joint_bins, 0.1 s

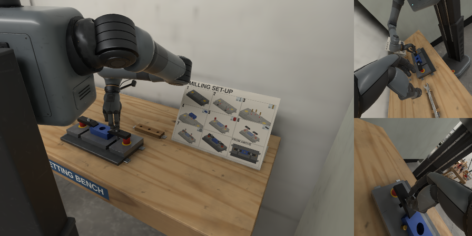R joints 52 38 -71 104 95 -99 -112, 383 -75 119, 1 0 -100, -99 -11 -1, 10, tips 18 34 123, 25 60 124, 6 62 124, -14 43 56. L joints 50 86 -42 92 131 -92 -84, 501 359 350, 1 0 -100, 26 97 0, 47, tips 17 -15 124, 26 -78 125, 6 -78 125, -13 -40 66. Torso joints 857. Base. Camera -446 -421 637, 87 9 -49, 11 -99 2

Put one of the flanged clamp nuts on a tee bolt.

127 127 127 127 127 129 128 0 128 128 128 128 128 128 128 128 128 128 128 128 128 128 128 128 128 128 128 124 128 128 128 128 128 128 128 128 128 128 128 128 128 128 128 128
